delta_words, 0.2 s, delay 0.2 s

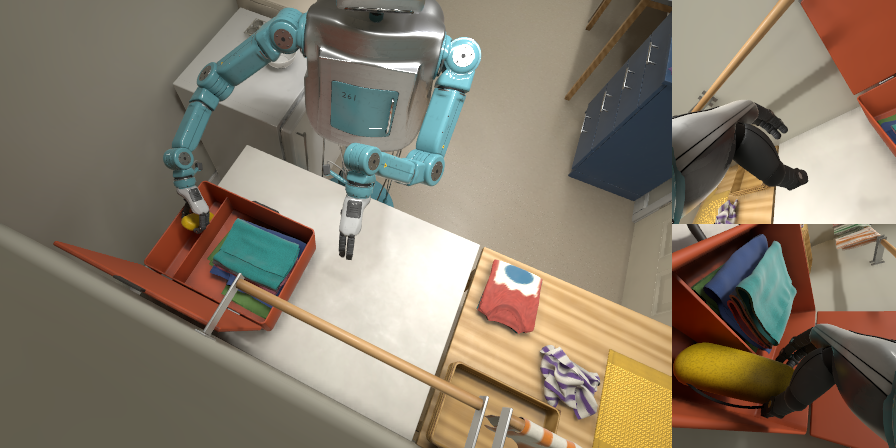R -450 1136 508, -36 84 -42, 74 -2 -68, 52, tips 9 -1 124, 23 65 124, 4 67 123. L 41 901 360, -2 98 -17, 12 17 98, 65, tips 15 -7 124, 21 -87 125, 4 -87 125. Base. Camera 1278, 1 91 41, 100 -2 0

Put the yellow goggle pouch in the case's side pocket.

R down 20 tipaway 0 close 15t502528499i498488497m500488495 L right 0t500500500i500500500m500499500 B500500500
